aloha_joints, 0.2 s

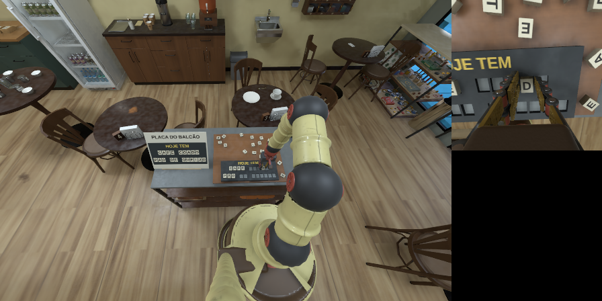R joints 12 32 45 90 0 13 -11, 503 -101 53, 0 0 -100, -1 -100 0, 30. Torso joints 453. Base. Head -2 59. Camera 47 188 1069, 51 -1 -86, -3 -100 0
[0.212, 0.551, 0.787, 1.575, -0.008, 0.223, -0.197, 0.22, 0.453, 0.000, 0.000, 0.000, -0.026, 1.034]

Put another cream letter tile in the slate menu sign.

[0.212, 0.521, 0.781, 1.596, -0.007, 0.238, -0.198, 0.29, 0.453, 0.000, 0.000, 0.000, -0.028, 1.033]
